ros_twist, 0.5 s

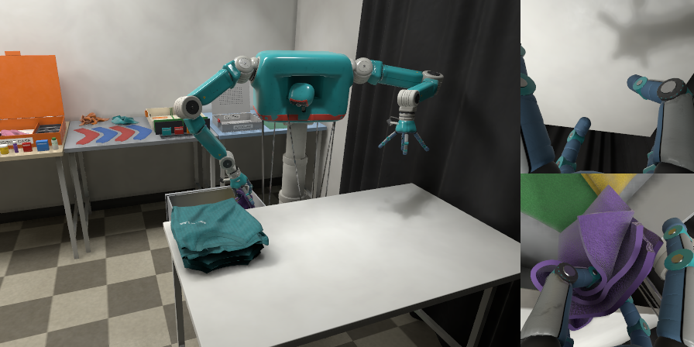R 153 -264 816, -10 44 -89, -20 87 46, 5, tips 0 -10 120, 76 0 122, 0 8 119, -83 0 119. L 363 371 1103, 13 2 -99, -91 39 -11, 60, tips 0 37 123, 96 0 109, 0 -37 123, -90 0 114. Base. Camera 1773 -472 1615, -91 15 -39, 15 99 3

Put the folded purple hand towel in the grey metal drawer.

right_twist: {linear: {x: 0.013, y: -0.055, z: -0.023}, angular: {x: 0.09, y: 0.01, z: -0.01}}
right_gripper: {position: 0.000}
right_thumb: {thumb_x: 0.000, thumb_y: 0.000, thumb_z: 0.000}
right_index: {index_x: 0.000, index_y: 0.000, index_z: 0.000}
right_middle: {middle_x: 0.000, middle_y: 0.000, middle_z: 0.000}
right_ring: {ring_x: 0.000, ring_y: 0.000, ring_z: 0.000}
left_twist: {linear: {x: 0.000, y: 0.000, z: 0.000}, angular: {x: 0.00, y: 0.00, z: 0.00}}
left_gripper: {position: 0.060}
left_thumb: {thumb_x: 0.000, thumb_y: 0.000, thumb_z: 0.000}
left_index: {index_x: 0.000, index_y: 0.000, index_z: 0.000}
left_middle: {middle_x: 0.000, middle_y: 0.000, middle_z: 0.000}
left_ring: {ring_x: 0.000, ring_y: 0.000, ring_z: 0.000}
cmd_vel: {linear: {x: 0.000, y: 0.000}, angular: {z: 0.000}}
